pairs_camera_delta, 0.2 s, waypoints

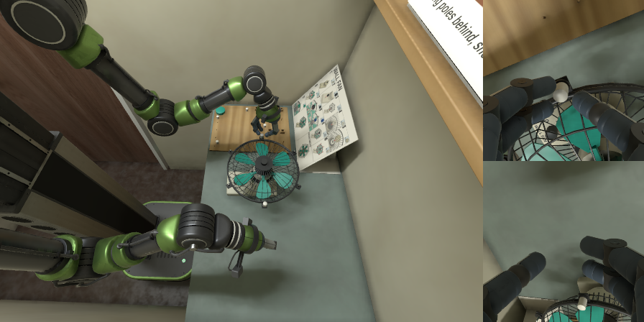R 47 233 607, 34 43 84, -93 -1 38, 30, tips 0 -24 146, 12 23 147, -12 23 147. L 89 -116 866, -6 48 87, 86 47 -20, 14, tips 0 16 145, 12 -15 146, -12 -15 146. Base. Camera 877, 0 -51 -86

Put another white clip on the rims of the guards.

R: position x=+0 y=+0 z=+0 index index_x=+0 index_y=+0 index_z=+0 middle middle_x=+0 middle_y=+0 middle_z=+0 | L: position x=+10 y=-21 z=+5 rotation rx=+0.2 ry=+9.0 rz=+13.3 grip=-1 thumb thumb_x=+0 thumb_y=+1 thumb_z=+0 index index_x=+0 index_y=+0 index_z=+0 middle middle_x=+0 middle_y=+0 middle_z=+0 | base forward=+0 left=+0 turn_left=+0.0
